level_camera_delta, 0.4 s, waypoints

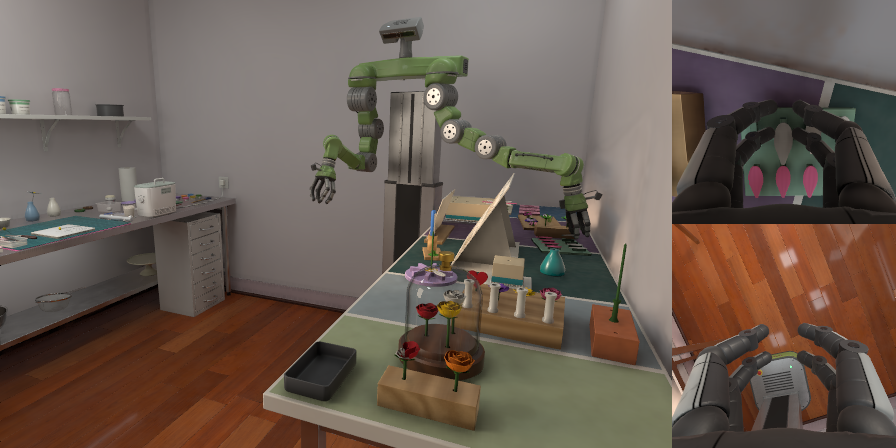R -66 322 1925, -21 93 -31, -71 8 70, 31, tips 18 -24 146, 18 23 147, -18 23 147, -18 -23 147. L 893 383 1570, 25 97 -6, -23 0 -97, 16, tips 18 17 146, 18 -15 145, -18 -18 146, -18 18 146. Base. Camera 437, 0 22 98, 100 -1 0

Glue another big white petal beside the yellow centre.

R500500500500500500501t500500500i500501500m500501500r500499500 L467344502500515498501t500500500i500500500m500501500r500498500 B500500500
